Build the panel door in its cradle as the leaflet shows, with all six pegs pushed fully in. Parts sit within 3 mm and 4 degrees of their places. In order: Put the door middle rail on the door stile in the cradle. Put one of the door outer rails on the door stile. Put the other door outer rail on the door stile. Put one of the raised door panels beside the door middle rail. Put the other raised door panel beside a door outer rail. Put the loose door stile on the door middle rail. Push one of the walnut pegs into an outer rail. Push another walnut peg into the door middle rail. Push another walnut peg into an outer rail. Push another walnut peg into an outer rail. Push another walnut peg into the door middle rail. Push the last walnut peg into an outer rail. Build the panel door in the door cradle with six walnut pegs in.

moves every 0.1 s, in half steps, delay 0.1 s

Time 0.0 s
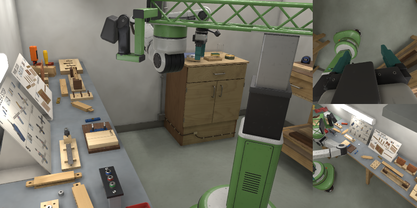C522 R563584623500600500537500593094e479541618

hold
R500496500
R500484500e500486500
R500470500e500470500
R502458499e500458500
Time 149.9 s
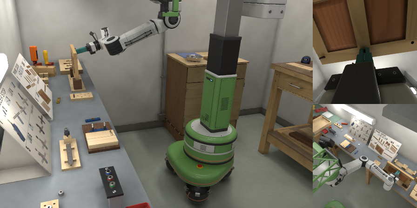C522 R365600713410526467535500406006e440576652

hold
hold
hold
hold
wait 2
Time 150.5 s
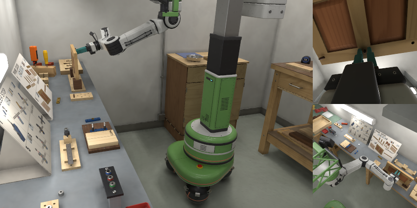C522 R365600713410527467535500406016e440576652

hold
R518496508
R535490510502500499500
R542474493506500494500
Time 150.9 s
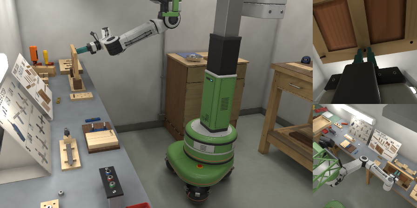C522 R368600715410527467534500406016e440577652

R533458464514498488506
R515446440520496482500
R499444423524494478500
R492448413526494477500
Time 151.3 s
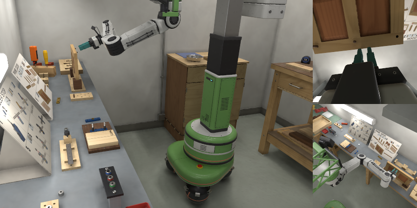C522 R372590704414542469537508407016e444574640

R492458413528494476500
R494470417528494476500
R496482418525492475500
R498494421524492473500
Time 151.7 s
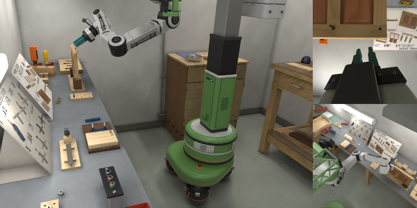C522 R371583686425562476544519412022e450572629

R500504425524492473500
R502516428524490473500
R504524432523490472500
R506532435521490472500
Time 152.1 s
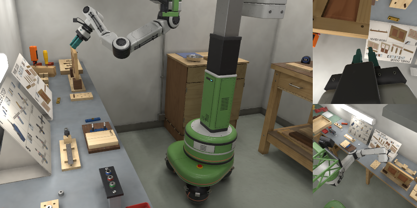C522 R371586671441579484554523419022e455574623

R507538437521488472500
R509546441521488472500
R509552441521488471500
R512558441521488471500
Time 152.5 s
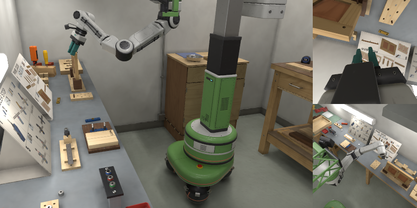C522 R372594659457590491564523427022e458576621

R513562445521488471500
R514566447519488472500
R514572449518488470500
R515578451518488470500
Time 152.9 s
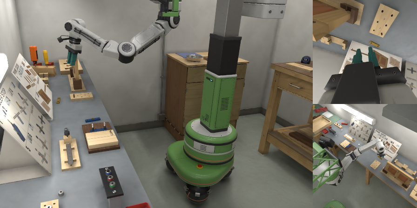C522 R375608647478598502574518436022e461579620

R515580453518488470500
R515584453518488470500
R516586455516488471500
R515582460513488475500
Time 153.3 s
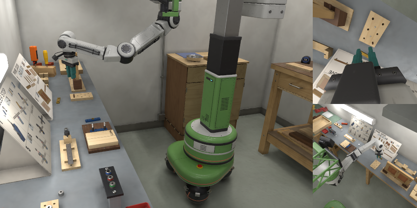C522 R378628636503599516584506446022e459580623

R512576468512490480500
R507560480507494487500
R505542488503496494500
R502522495
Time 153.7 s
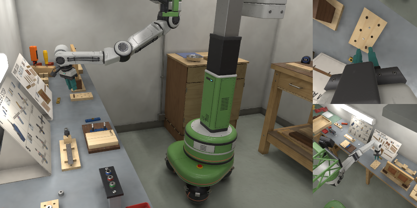C522 R380641631513597523587500450022e455578627

hold
hold
hold
hold
R501518502
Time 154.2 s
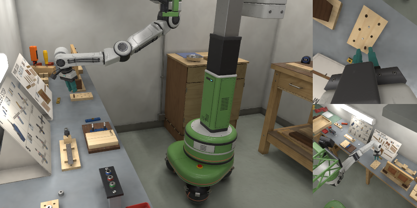C522 R380642631513597523587500450022e455579627

R503534501
R501538502
R500530500
R500518500
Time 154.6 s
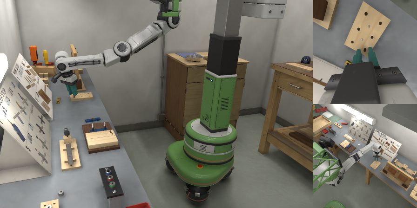C522 R380649631513597523587500450022e454580629

hold
hold
R500500500500500500478
hold
hold
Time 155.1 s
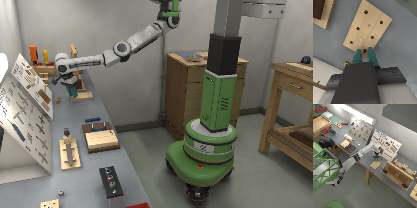C522 R380650631513597523587500450022e454580629

hold
hold
hold
hold
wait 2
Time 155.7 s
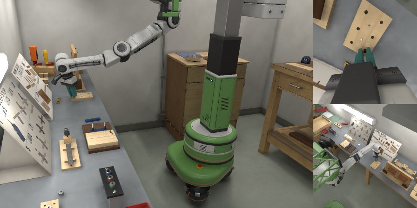C522 R380650631513597523587500450007e454580629

hold
hold
hold
R500478500
R501458502496502502500
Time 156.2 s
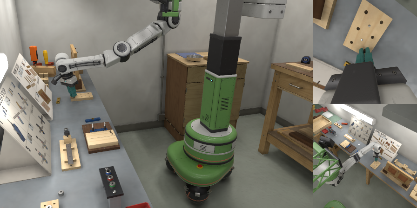C522 R380649631513597523587500450006e454580629

R502444512490506510500e529506469
R505446527484508516500e542514464
R508452539479512520500
R508462544477514524500
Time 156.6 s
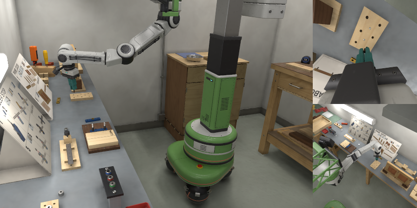C522 R381639635505599513584503447006e459581624

R507464542478514526500
R507466542478512526500
R504466541475512525500
R505468543475514525500
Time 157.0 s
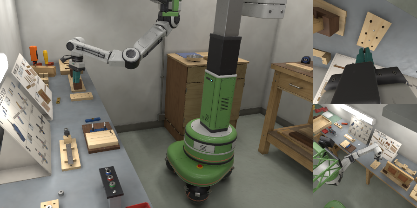C522 R382630645484598494577509436006e468588620

R504466541476514527500
R504466541476512527500
R505466543476512527500
R505466543476514527500
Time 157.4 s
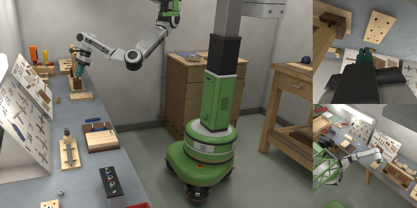C522 R383623653463591479568511428006e471589619

R504466541476514527500
R504466541478512526500
R505468543478512526500
R506468545476514527500
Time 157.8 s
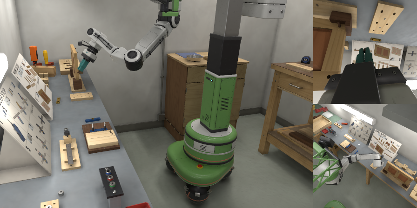C522 R384616662444577470559511420006e471588618

R506468545477514528500
R505468543477512528500
R507468542479512528500e490498507
R508468544479514528500e492504511
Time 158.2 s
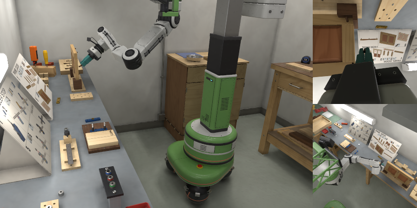C522 R386610671427558465548508413006e469587619

R508468544477514528500e490500510
R505470543477512528500
R500472538480512527500
R495474532483512523500
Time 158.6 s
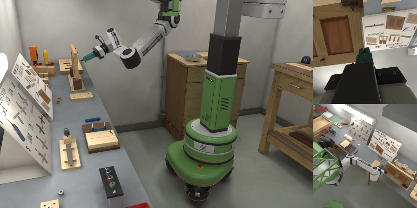C522 R387603680414536465539503408006e466586621

R485480519487508518500
R477488508492504511500
R483496502496502505500
hold
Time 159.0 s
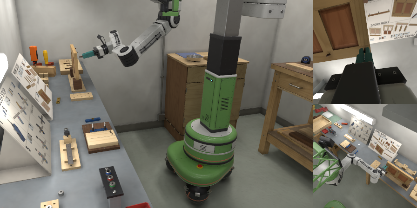C522 R383601683409526466535500406006e463584622

hold
hold
R495498496501500497500
R490496494502500495500
R485496494
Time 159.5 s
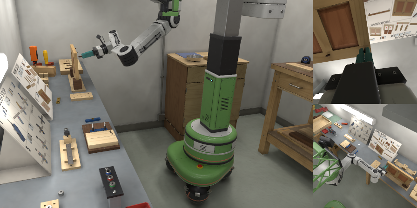C522 R382600682410528466535500406006e463584622

R486498496501502497500
R485498494
R485498492
R485500494
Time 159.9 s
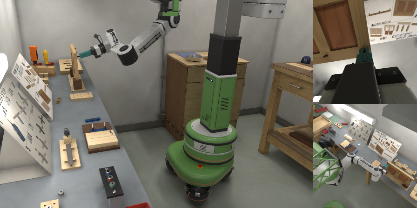C522 R379600681410529467534500406006e462583621

R486500496
R485500494502500499500
R485498494
R488498495
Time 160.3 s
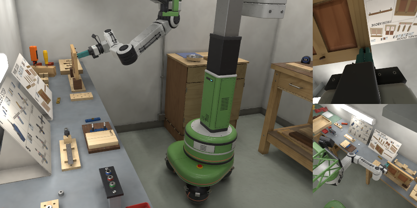C522 R376600680410530468534500406006e462582621

R491500496
R500500500498500501500
R505500502499500503500
R509500504498500505500
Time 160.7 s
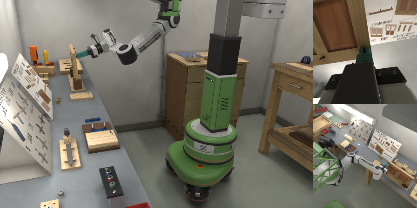C522 R375600680410529467534500406006e462582621

R511500503
R508500502
hold
hold
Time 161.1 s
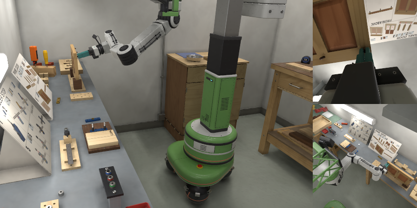C522 R377600680409527467534500406006e462582621

R500500500500498500510
hold
hold
hold
hold
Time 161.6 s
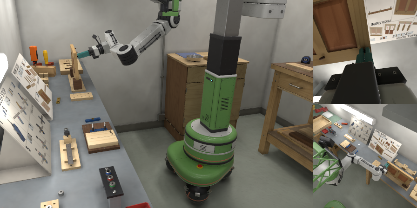C522 R377600680410527467535500406007e462583622

hold
hold
hold
R517496507
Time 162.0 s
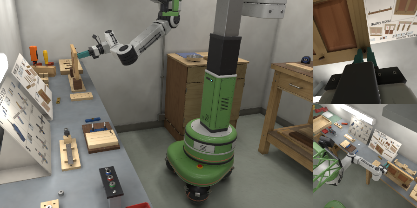C522 R377600680410527467535500406016e462583622

R536494517
R551494536
R555498555
R552502567
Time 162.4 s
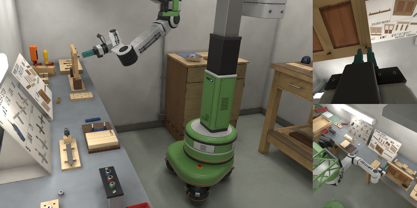C522 R386599687410527467534500406016e461585625

R543504570498500501529e477528554
R529504557e491536550
R519502540e506540540
R510500519e509526520
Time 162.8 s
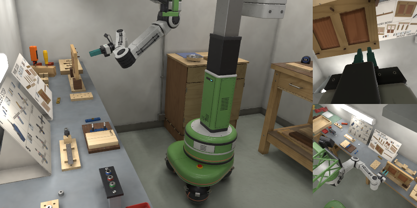C522 R393600699410526467535500406020e459592635

hold
hold
R500500500
hold
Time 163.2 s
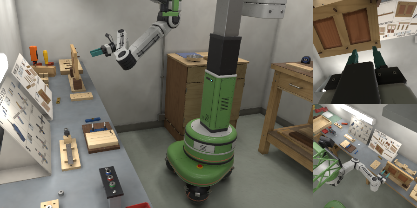C522 R394600700409526467534500406045e460593636

hold
hold
R481508503500500500460
R460514510500500500460
R443516533500500500460
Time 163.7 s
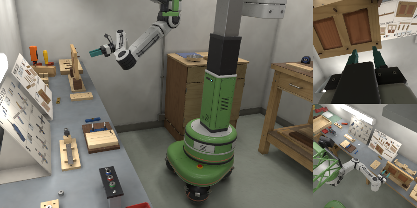C522 R390602701410526466535500406043e459593637

R438514558500502500460
R436508580500502500466
R440502591
R445496600
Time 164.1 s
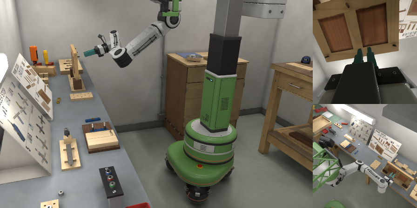C522 R378604713409526466535499406012e453593648

R450494602
R454492604
R455490602501500502500
R453490594
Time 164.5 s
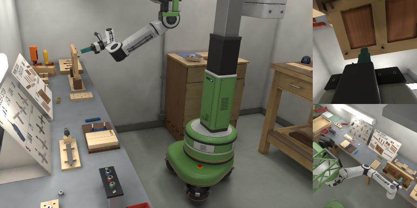C522 R366603737410526466535500406000e443587675

R453490578
R459492545
R465494515
R472496499
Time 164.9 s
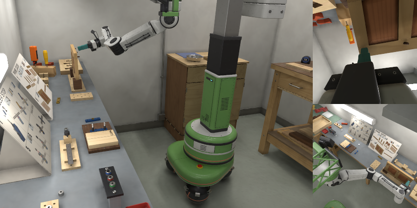C522 R358602747410526466535500406000e441583687

R482496496
R486498496
R488498495
hold
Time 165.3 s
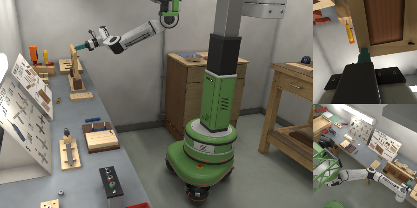C522 R354601747409526466535500406000e440581688

hold
R505500502
R508500502
R511500503
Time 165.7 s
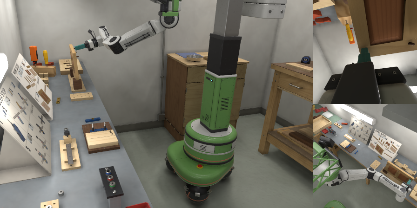C522 R355601747409526467535500406000e440582688

R511500503
hold
hold
hold
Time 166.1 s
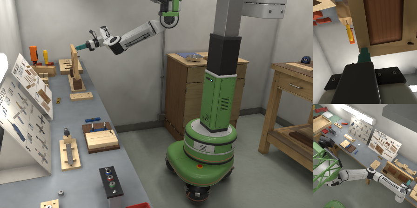C522 R356601747409526467535500406000e440582688

R517500507
R538500511
R561500503
R577500490500500500540
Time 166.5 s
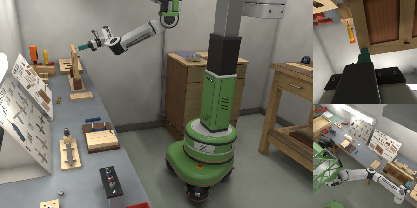C522 R363601748409526467534500406000e441584686

R584500482500500500540
R577500479500500500540
R559500479500498500540
R540500485500498500540
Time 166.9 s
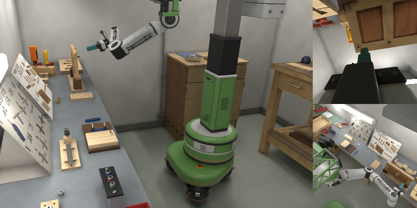C522 R379601744409526467534500406008e444589679

R521500493500498500537
hold
hold
hold
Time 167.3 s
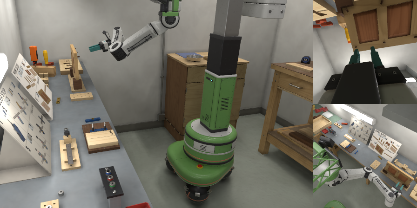C522 R382602743409526467535501406040e444590678

hold
hold
hold
hold
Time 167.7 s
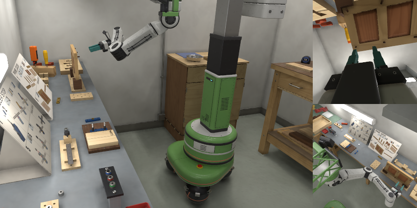C522 R381602743409526466535500406045e444590679

hold
hold
hold
hold
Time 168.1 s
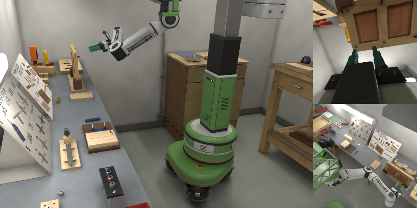C522 R381602743409526466535500406045e444590679

done
